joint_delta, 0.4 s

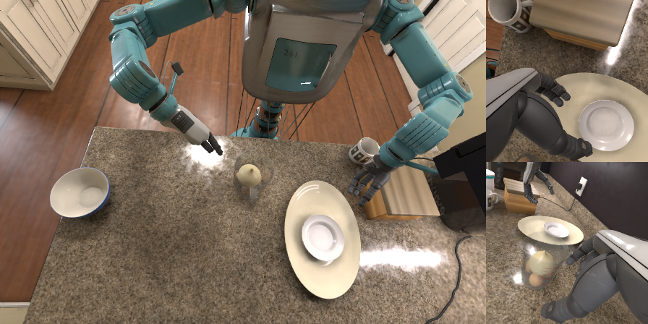R joints 56 66 -39 97 109 -71 -16, 460 -287 203, -17 32 -93, 72 69 10, 48, tips 15 3 124, 15 90 126, 6 44 74. L joints 82 28 -70 85 -107 93 22, 579 135 166, 64 -37 -67, 58 -33 74, 71, tips 15 -4 124, 21 -89 125, 4 -90 125. Torso joints 385. Camera 763 -258 708, -44 11 -89, 0 99 13

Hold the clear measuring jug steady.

R691326284350542450341499t500500500i500500500m500500500 L500500500500500500500499t500500500i500500500m500500500
